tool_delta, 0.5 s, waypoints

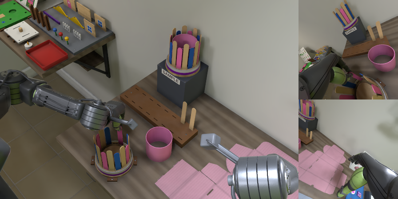R 218 616 321, 0 100 0, 71 0 70, 96, tips 15 -12 123, 21 106 124, 4 106 125, -13 107 122, -28 104 102. L -102 881 697, 2 100 9, -28 9 -96, 0, tips 15 -40 124, 17 -51 126, 6 -45 63, -10 -43 56, -22 -42 51. Base. Camera 1015, 0 73 68, 100 0 0

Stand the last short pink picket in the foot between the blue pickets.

R500500500 L500501519500499500500t502490497i502510496m500500500r500500500l500500500 B500500500
